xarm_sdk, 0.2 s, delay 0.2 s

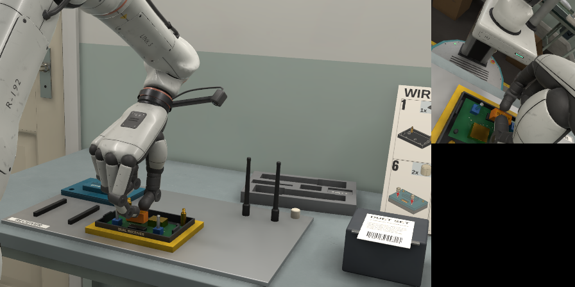R 521 -18 47, 0 0 -100, -97 25 0, 1, tips 25 50 155, 26 81 157, 9 64 89, -14 60 80, -31 59 72. Base. Camera -298 -369 396, 94 25 -24, 26 -96 4
arm.set_servo_cartesian([521.5, -17.7, 47.3, -179.8, -0.2, -104.4])
arm.set_gripper_position(9)
arm.move_thumb(24.7, 49.9, 154.9)
arm.move_index(26.3, 80.9, 157.4)
arm.move_middle(9.3, 64.3, 88.9)
arm.move_ring(-14.4, 60.0, 79.8)
arm.move_little(-31.2, 59.5, 72.1)
base.move(0.0, 0.0, 0.0)

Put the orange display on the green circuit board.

arm.set_servo_cartesian([520.2, -19.6, 44.4, -179.9, -0.1, -106.4])
arm.set_gripper_position(0)
arm.move_thumb(25.5, 59.3, 150.8)
arm.move_index(27.7, 71.6, 152.7)
arm.move_middle(9.3, 64.3, 88.8)
arm.move_ring(-14.7, 60.4, 79.4)
arm.move_little(-30.7, 59.5, 72.1)
